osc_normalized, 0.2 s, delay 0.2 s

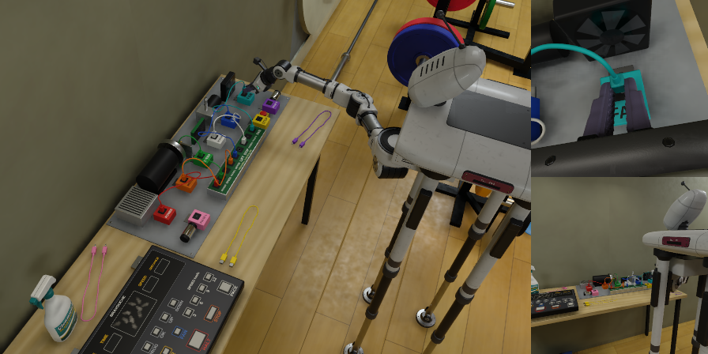R 942 -370 924, 71 1 -71, 1 -100 0, 13. Base. Camera 209 1309 2415, 23 -62 -75, -92 -39 4

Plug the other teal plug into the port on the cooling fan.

[0.001, 0.000, -0.023, 0.000, 0.000, 0.000, 1.00, 0.000, 0.000, 0.000]
